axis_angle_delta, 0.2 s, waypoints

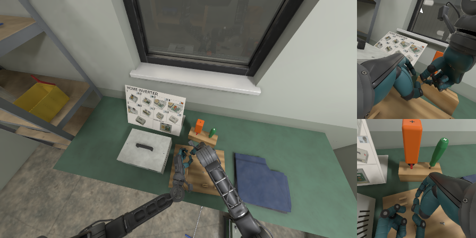R 453 -33 100, -8 46 -89, 78 -52 -34, 0, tips 18 35 106, 19 54 108, 7 45 63, -10 43 55. L 431 -11 109, 78 -49 -40, -62 -70 -36, 11, tips 18 -29 107, 18 -65 108, 6 -43 74, -10 -40 66. Base. Head 11 59. Camera 227 13 828, 51 10 -86, 20 -98 0

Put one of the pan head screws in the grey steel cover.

right position: -0.1 0.1 0.0; thumb: 0.0 0.7 -0.3; index: 0.1 -0.6 -0.3; ring: 0.0 0.0 0.0
left position: -1.3 1.8 1.5; rotation: 0.67 -0.07 -0.74 5.1; gripper: 1.6; thumb: 0.0 0.3 0.0; index: -0.1 -0.3 0.0; middle: 0.0 0.0 0.0; ring: 0.0 0.0 -0.1
head: 0.1 0.0
